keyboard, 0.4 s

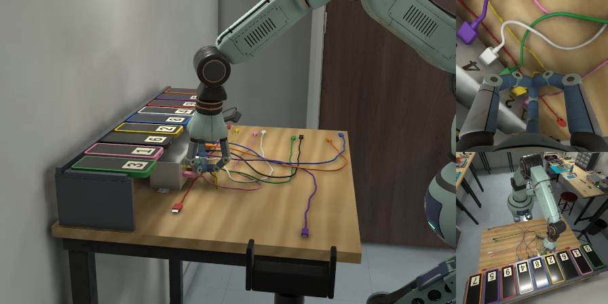R -50 447 1239, -7 99 13, 25 14 -96, 0, tips 0 -6 132, 7 4 132, -4 5 133. Base. Camera 474, 0 31 95, 100 -1 0

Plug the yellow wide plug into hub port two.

> d7 f1 s1 thumb 0 -11 7 index 12 7 11 middle -12 7 11
